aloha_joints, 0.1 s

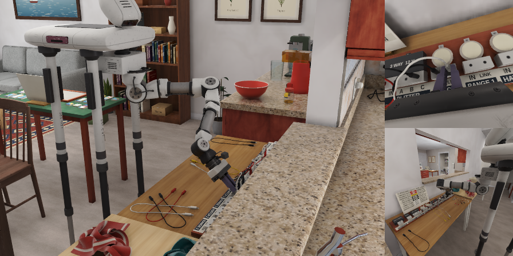R joints -30 95 121 110 -31 -62 -106, 812 -143 781, 71 0 -70, -1 -100 0, 11. Torso joints 633. Base. Camera 1321 -1523 1564, -43 84 -33, 89 45 -1
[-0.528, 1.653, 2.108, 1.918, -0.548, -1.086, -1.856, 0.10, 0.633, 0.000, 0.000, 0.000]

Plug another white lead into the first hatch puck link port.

[-0.527, 1.652, 2.108, 1.917, -0.547, -1.088, -1.856, 0.21, 0.633, 0.000, 0.000, 0.000]
